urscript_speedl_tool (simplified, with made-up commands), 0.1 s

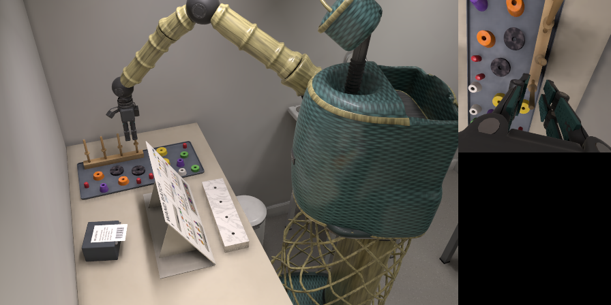R -417 1046 1469, 0 100 0, -28 0 96, 29. Base. Camera 2058, 1 61 79, 100 -1 0

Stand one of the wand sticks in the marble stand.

speedl(in_tool([0.001, 0.002, -0.006, 0.00, 0.00, 0.00]), a=5)
rq_move(254)
set_base([0.000, 0.000, 0.00])
